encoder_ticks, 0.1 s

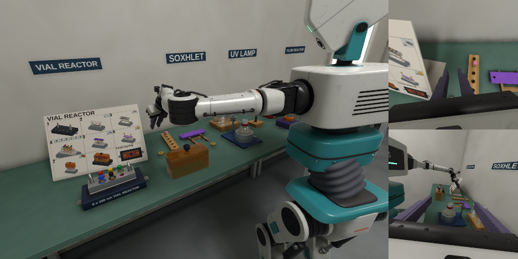R joints 34 38 -16 95 127 -80 117, 449 -102 1085, -8 99 -7, 100 8 3, 128. L joints 85 95 -86 92 -108 55 32, 483 658 965, 54 28 -79, 47 -88 1, 27. Torso joints 351. Base. Camera -448 614 1331, 90 -17 -41, -20 -98 -5
2433,2482,1865,3131,3490,1138,3375,128,3012,3126,1067,3097,818,2674,2411,27,351,0,0,2048

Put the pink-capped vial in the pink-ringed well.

2433,2482,1865,3131,3490,1138,3375,128,2995,3037,1072,3065,759,2685,2495,27,351,0,0,2048
